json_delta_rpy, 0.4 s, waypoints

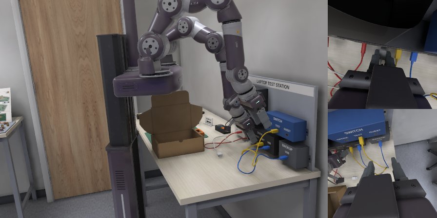R 458 -183 211, 44 16 -88, 34 -94 0, 51. L 464 63 56, 43 16 -89, 34 -94 0, 20. Base. Camera 219 -1294 540, -12 97 -22, 99 11 -7

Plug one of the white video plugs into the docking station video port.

{"right": {"position": {"x": -0.7, "y": -0.5, "z": 0.2}, "rotation": {"roll": 0.3, "pitch": 0.1, "yaw": 0.0}}, "left": {"position": {"x": 9.1, "y": 3.1, "z": 1.2}, "grip": 0.00}, "base": {"forward": 0.4, "left": 0.2, "turn_left": 0.0}}
